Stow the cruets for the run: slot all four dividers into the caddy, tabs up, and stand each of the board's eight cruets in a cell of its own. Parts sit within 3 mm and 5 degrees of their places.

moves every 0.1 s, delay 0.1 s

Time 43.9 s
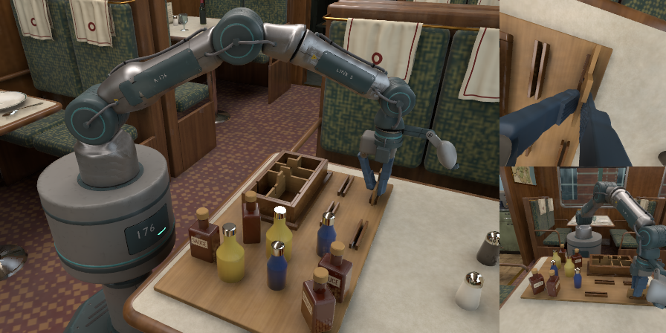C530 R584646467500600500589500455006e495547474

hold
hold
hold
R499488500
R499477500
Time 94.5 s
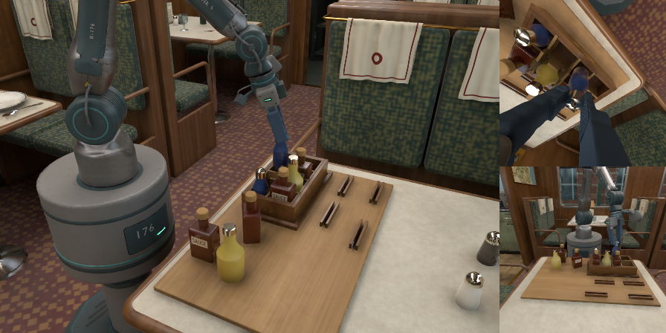C530 R523617488532595502498499600024e428496483

R499523500
R498518500
R498513500
R498507500
R499504500
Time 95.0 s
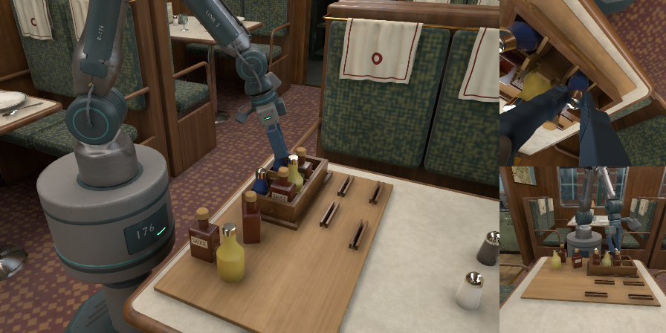C530 R523628488532595502498499600024e436498483

hold
hold
R499498500
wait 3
R499499500500500500510
R499499500500500500507
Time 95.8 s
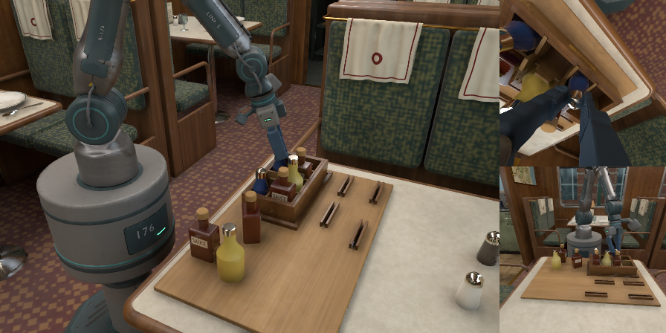C530 R523628488532595502498499600024e437498484

hold
hold
hold
R498493500
R498485500
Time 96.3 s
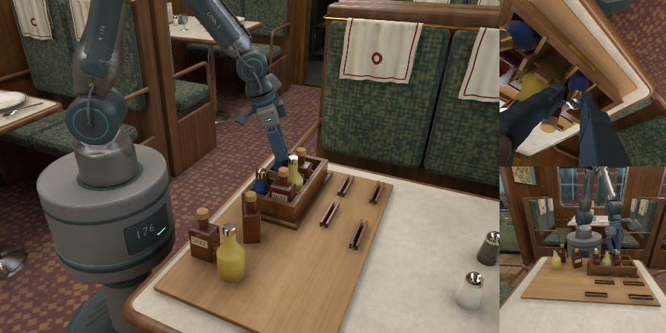C530 R523628488531595502498499600031e437498484

R498476500
R497472498500501500500
R492475487500506500500
R484482473500512500500
R476490459500518501500
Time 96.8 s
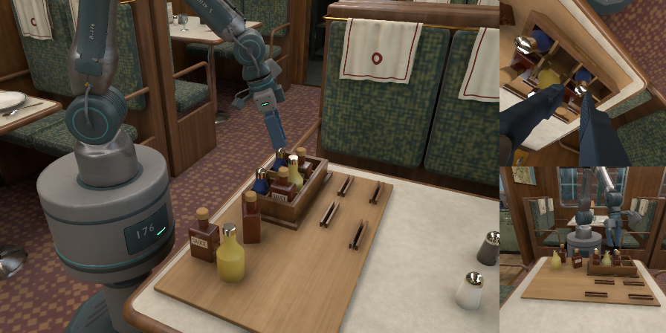C530 R521617484532595500504499600031e428496483

R470495450500522501508
R468499446499524500500
R467499445499524500500
R467499445499524501500
R467499445499525501500
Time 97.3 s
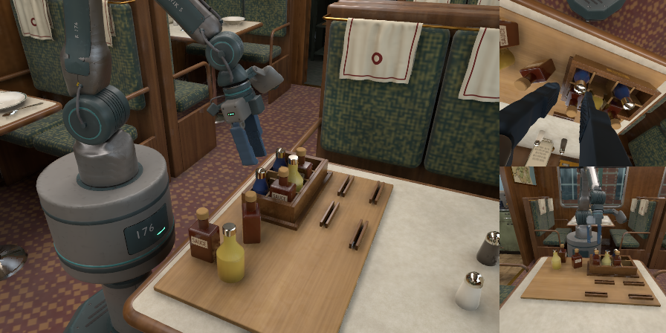C530 R506615458529595489543498590039e416494480

R467500445498525501500
R467500445498525501500
R468499447499524501500
R469499449499523501500
R473501456499520501500
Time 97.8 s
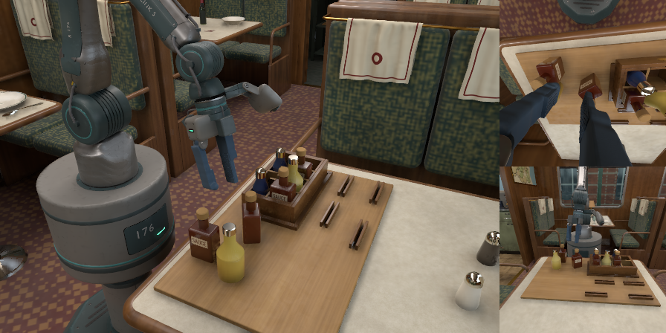C530 R490615429520595478577498564039e412494479

R478503464498516501500
R485505476498511501500
R492507487499506500500
R496506495
hold
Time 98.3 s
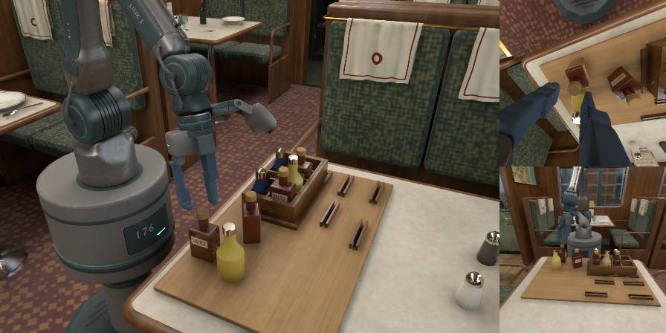C530 R482618415515595474589499546039e415494475

hold
hold
R500499500
hold
hold
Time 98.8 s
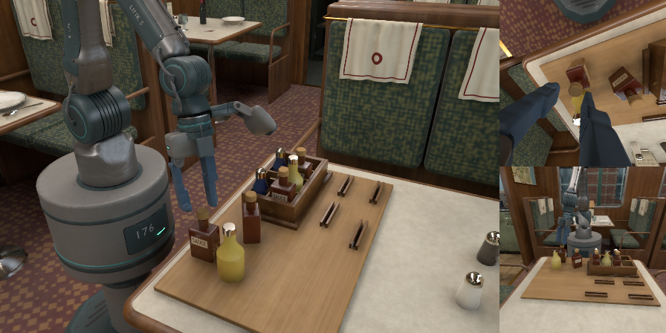C530 R482619415514595474589499546039e415494475

R500499501
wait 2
R500502500
R499505500
R499508500500501501500
R498510501
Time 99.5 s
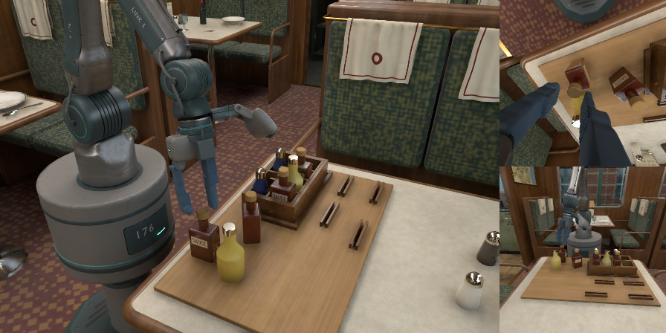C530 R482620415514595474589499546039e416494474

R498511501
R498510500
R499506500
R499503500499500499477
R499501500
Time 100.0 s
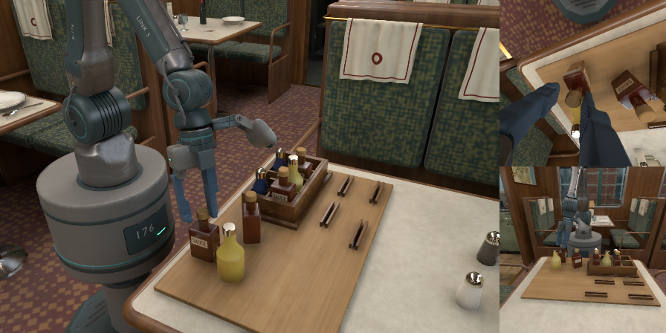C530 R482625415514595473589500545039e420495471

R498500500500500500500
hold
hold
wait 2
R499499501500500500492
hold
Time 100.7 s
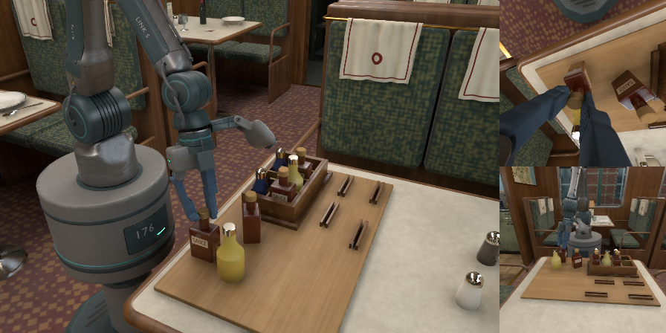C530 R481626414514595473589500545024e420495471

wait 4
R499498501
hold
hold
hold
R499490504500499500500
R499480510500496500500
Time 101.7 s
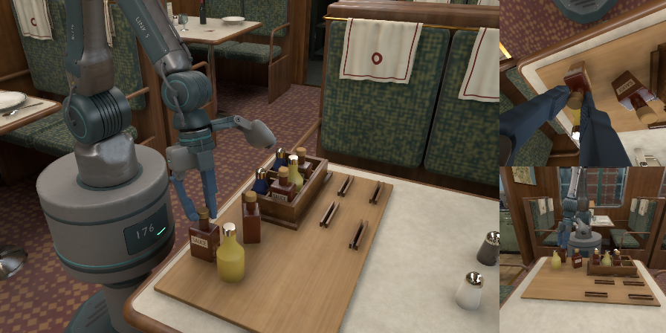C530 R481626415514595473589500545024e420495471

R500470526499490500500
R501466542500483500500
R504469555500477500500
R507475561501474500500
R512480563501472500500
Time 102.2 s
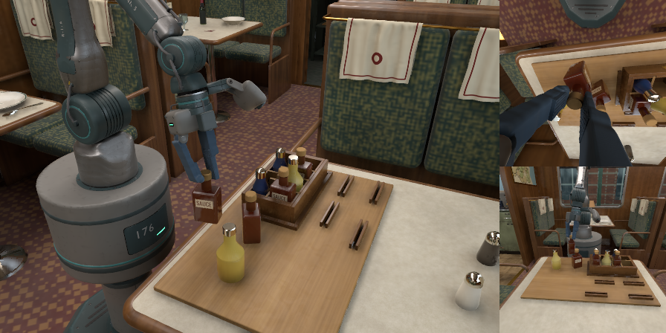C530 R482611434520595477574501568024e403493483

R516481563501471500500
R522481562501470500500
R527480561501469500500
R532481558501469500500
R536481555502470500500
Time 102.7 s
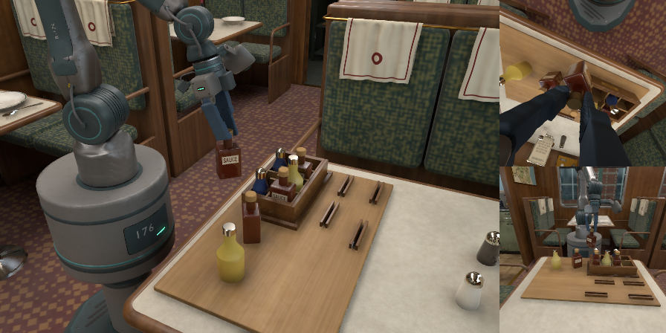C530 R493601466529595490529502596024e391494484

R541481552502471500500
R544481549501471500500
R547483545501471500500
R548487540501473499500
R544496532501477499500
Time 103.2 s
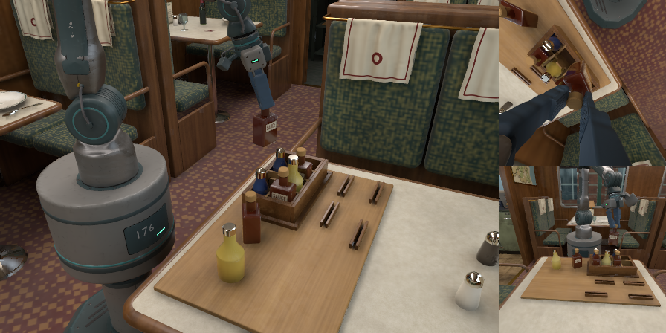C530 R515593492528596506477501597024e407493482

R535506524500482499500
R522518514500489499500
R510526506
R502524501
R499516499
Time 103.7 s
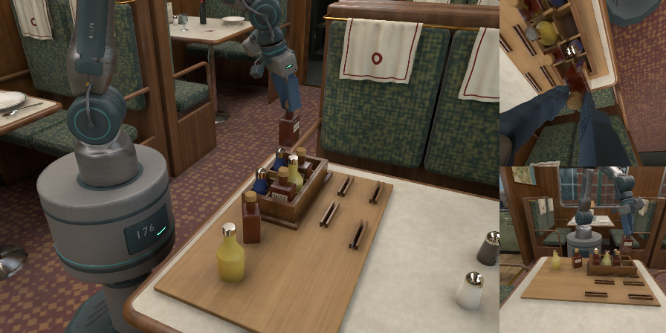C530 R528601501527595512456501590024e425495484

R498507499500500500500
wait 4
R499498499
hold
hold
hold
R499500499501500500500
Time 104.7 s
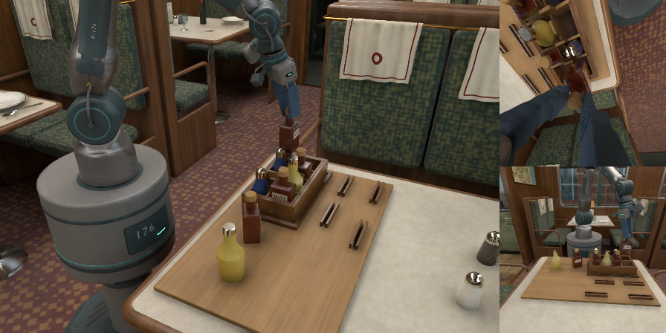C530 R528604501527595512456501590024e428496484

R499504499
R499510499501500501500
R498514500
R498520500
R498523500
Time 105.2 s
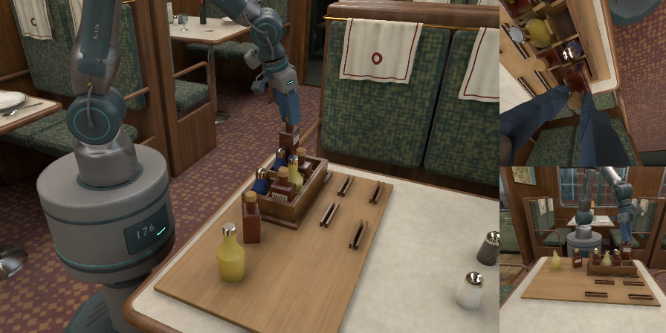C530 R528610501526596514456499590024e431497484

R499524500
R498522500
R498518500
R499513500
R499507499
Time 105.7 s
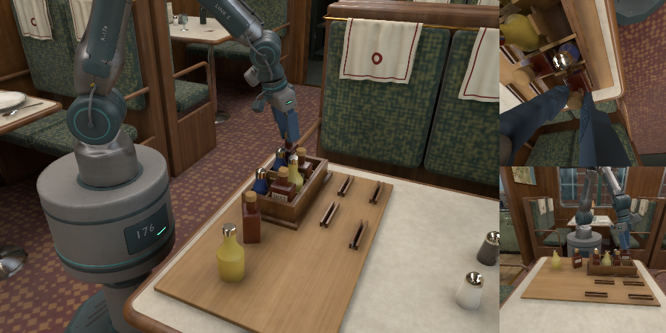C530 R528622501526596514456499590024e438499485

R498503499
hold
hold
hold
R499499500500500500510
R499499500500500500506
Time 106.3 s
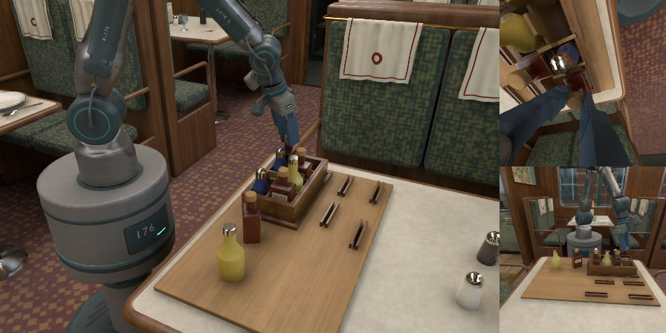C530 R528624500526596514456499590024e440499485

hold
hold
R499498500
R498490501
R498481501
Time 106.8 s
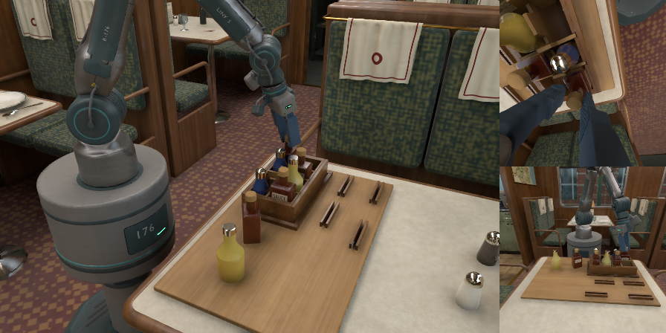C530 R528624501526596514456499590030e440499485

R497473499
R496472494500501500500
R492478480500504500500
R487487465500508500509
R481496452500511500500
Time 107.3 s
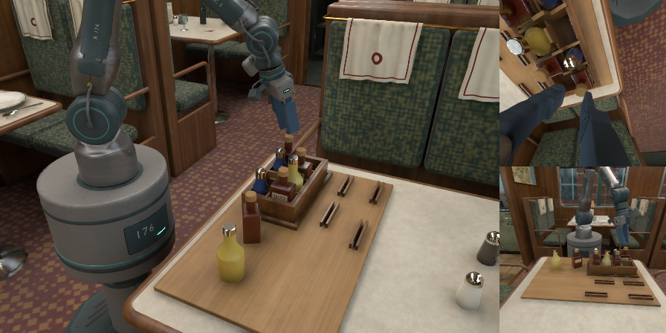C530 R526612495527596513459499591030e431497484

R478501445499512500500
R477503441499513500500
R477504440499513501500
R476504440498513501500
R476504441498513501500
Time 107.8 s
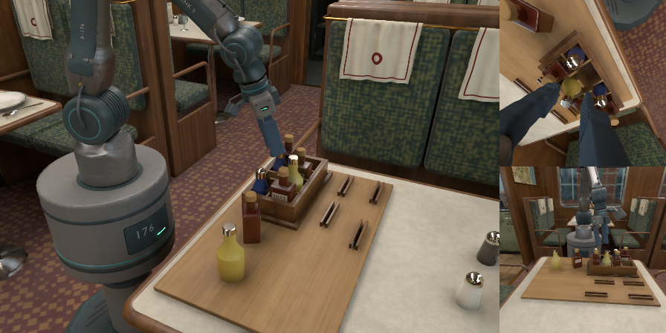C530 R515613466528596507480499598039e423495479

R477504443498513500500
R478504445498513500500
R481505453498511501500
R485506462499509501500
R491508476499506501500
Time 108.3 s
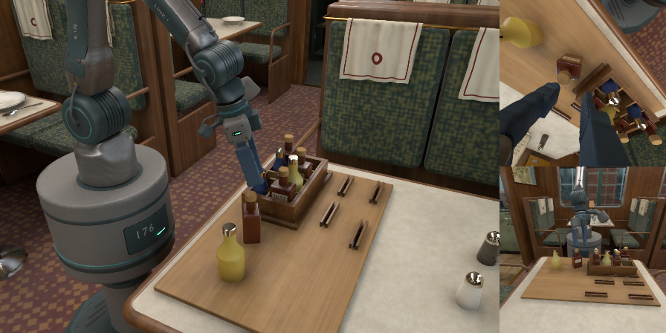C530 R505616438529596500502500600039e420495474

R495509488
R498506497
hold
hold
R499499500
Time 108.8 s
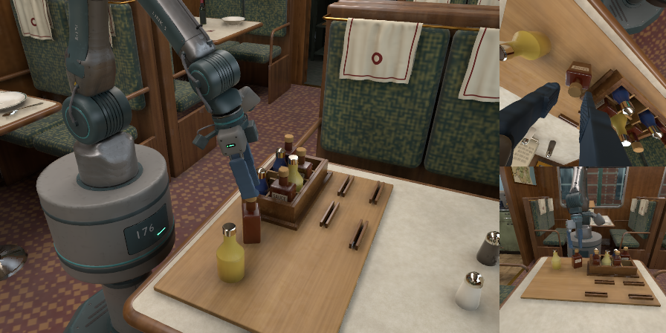C530 R503619433528596498505501600039e423495472

hold
R499502500
R499504500499499500500
R499508500
R499510500
R499510500
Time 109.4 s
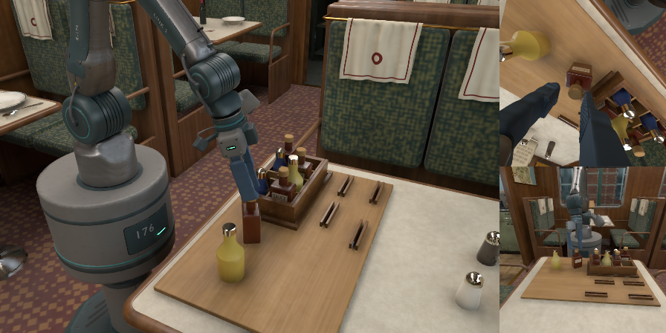C530 R503621433528596497504502600039e424496471

R499508499
R499506500
R499504500500499499477
hold
R499499499500500500500
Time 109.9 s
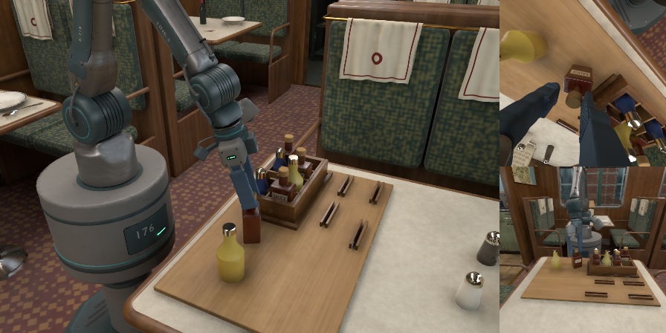C530 R503626433528596497504501600039e427497469

hold
hold
hold
hold
hold
R499489500
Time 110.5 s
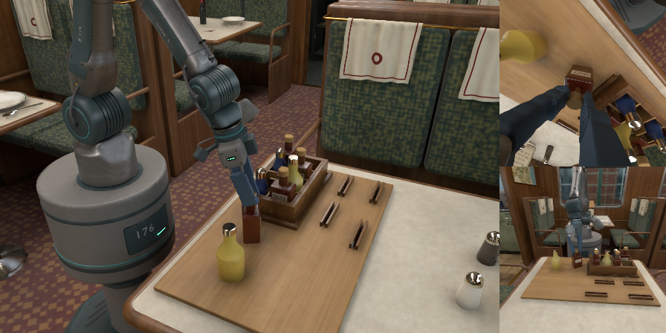C530 R503626432528596498504501600024e427497469

R499477500
R499460502
R501447504500501500500
R505443515500505500500
R510447527500510500500
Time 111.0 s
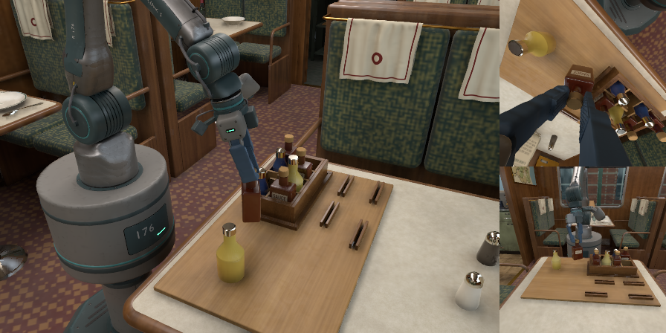C530 R504608433528596497506501600024e418494474

R515457541500515499500
R518467551500518499500
R519477557501519499500
R520485557501520499500
R518499551501518499500
